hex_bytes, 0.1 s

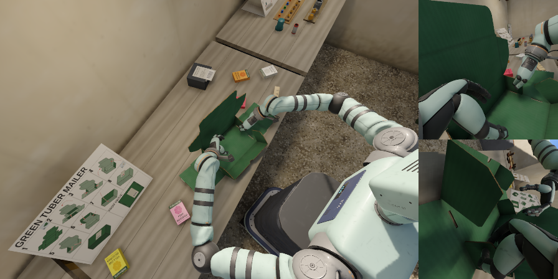R 127 896 463, -34 88 34, -71 0 -70, 0, tips 15 30 91, 16 42 92, 5 39 51. L 31 816 325, 49 85 20, 29 6 -96, 56, tips 13 -5 105, 18 -74 106, 4 -74 105. Base. Camera 937, -4 92 40, 100 4 0

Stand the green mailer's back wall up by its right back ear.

800800800800800800FFF8008008008008008008008008007DF8117BA8369776EF4D0800800800800800800800800800800800800
